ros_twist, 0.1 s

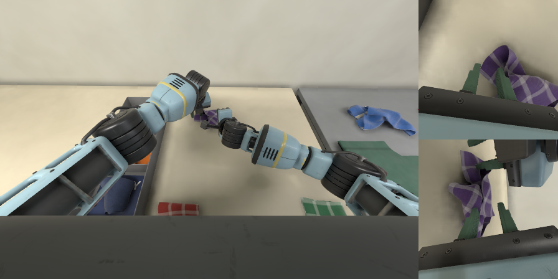R 642 -44 868, 86 17 -48, 47 9 88, 36. L 690 61 835, 26 9 -96, 31 -95 0, 30. Base. Head 0 54. Camera 163 0 1351, 59 0 -81, 0 -100 0

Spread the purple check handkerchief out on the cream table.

right_twist: {linear: {x: 0.000, y: 0.000, z: 0.000}, angular: {x: 0.00, y: 0.00, z: 0.00}}
right_gripper: {position: 0.036}
left_twist: {linear: {x: 0.000, y: 0.000, z: 0.000}, angular: {x: 0.00, y: 0.00, z: 0.00}}
left_gripper: {position: 0.030}
cmd_vel: {linear: {x: 0.000, y: 0.000}, angular: {z: 0.00}}
head: {pan: 0.00, tilt: 0.00}
